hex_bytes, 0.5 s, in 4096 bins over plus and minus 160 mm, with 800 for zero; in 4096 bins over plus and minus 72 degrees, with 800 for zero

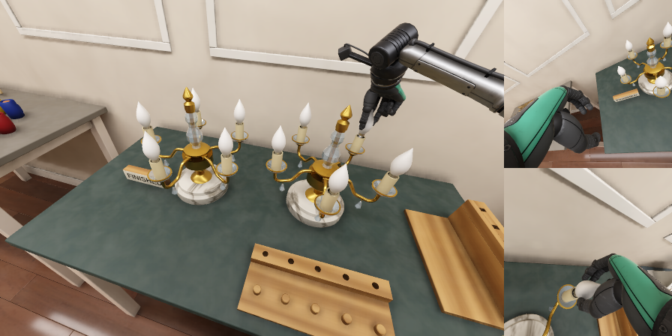R 338 263 523, -2 100 -3, 75 3 66, 31, tips 14 23 125, 24 69 125, 6 69 125, -10 42 57, -22 41 52. L -431 54 284, 0 100 0, 4 0 -100, 43, tips 15 -18 124, 24 -76 125, 6 -76 125, -10 -40 66, -21 -39 59. Base. Head -14 32. Camera 516, 3 65 76, 100 -4 0

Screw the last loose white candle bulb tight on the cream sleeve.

7F17E98017F97FE19B9388007BE8038018398027FC8398028017F384C8097F48268008008008008008008CA800800800800800800800800800800800800800800800800800800800800
